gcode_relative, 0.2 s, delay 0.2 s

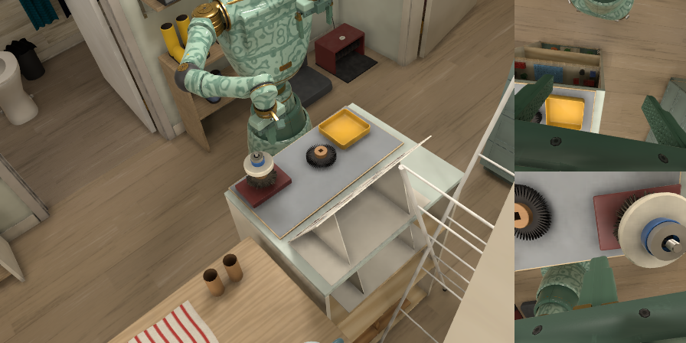R 561 -314 1068, 1 0 -100, 18 -98 0, 0. L 310 49 1187, 0 0 -100, 0 100 0, 110. Base. Camera 1481 -746 2113, -61 24 -76, 52 84 -15

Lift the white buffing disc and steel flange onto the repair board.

T1 G91 G1 X-2.6 Y-13.1 Z12.7 A0.8 B-5.0 C-0.1 S55.6
